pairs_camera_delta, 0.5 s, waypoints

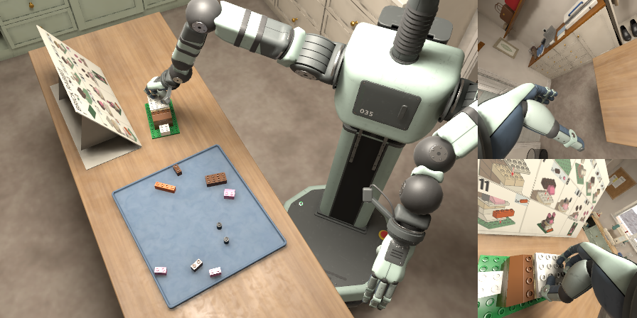R -272 -196 1611, -3 58 82, -87 -42 26, 16, tips 14 19 91, 14 59 92, 5 37 56, -8 35 50. L 265 231 927, 0 57 82, 41 -75 52, 81, tips 13 10 103, 18 -89 104, 3 -89 105, -11 -90 102. Base. Camera 1280, 0 -58 -82

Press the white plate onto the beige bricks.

R: position x=+2 y=+5 z=+7 grip=-15 thumb thumb_x=-1 thumb_y=+5 thumb_z=-1 index index_x=+1 index_y=-6 index_z=-3 middle middle_x=+0 middle_y=+1 middle_z=-1 ring ring_x=+0 ring_y=+1 ring_z=-1 | L: position x=+1 y=+0 z=+0 rotation rx=+0.0 ry=-0.1 rz=+0.0 | base forward=+0 left=+0 turn_left=+0.0
